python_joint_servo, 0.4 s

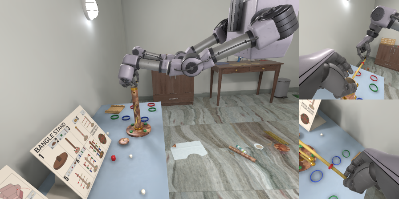R joints 55 5 52 5 -91 -6, 670 -313 1057, -34 -1 -94, 94 5 -34, 3, tips 15 37 124, 21 55 125, 5 54 125, -12 43 56, -28 41 50. L joints 59 -14 41 52 -77 -22, 657 -83 1101, -36 -60 -72, -72 66 -19, 23, tips 15 -28 124, 22 -66 125, 5 -66 125, -11 -40 66, -27 -38 60. Torso joints 564. Base. Camera 498 920 1380, 6 -93 -36, -100 -4 -7
right.servo_j([0.960, 0.081, 0.915, 0.081, -1.580, -0.097])
right.gripper.move(0.003)
right.move_thumb(0.015, 0.037, 0.124)
right.move_index(0.021, 0.055, 0.125)
right.move_middle(0.005, 0.054, 0.125)
right.move_ring(-0.012, 0.043, 0.056)
right.move_little(-0.028, 0.041, 0.050)
left.servo_j([1.026, -0.243, 0.711, 0.899, -1.348, -0.390])
left.gripper.move(0.023)
left.move_thumb(0.015, -0.028, 0.124)
left.move_index(0.022, -0.066, 0.125)
left.move_middle(0.005, -0.066, 0.125)
left.move_ring(-0.011, -0.040, 0.066)
left.move_little(-0.027, -0.038, 0.060)
torso.move(0.564)
base.move(0.000, 0.000, 0.000)

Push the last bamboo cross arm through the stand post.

right.servo_j([0.961, 0.071, 0.918, 0.098, -1.587, -0.117])
right.gripper.move(0.000)
right.move_thumb(0.017, 0.053, 0.118)
right.move_index(0.020, 0.048, 0.122)
right.move_middle(0.005, 0.047, 0.121)
right.move_little(-0.027, 0.040, 0.051)
left.servo_j([1.000, -0.244, 0.718, 0.897, -1.338, -0.406])
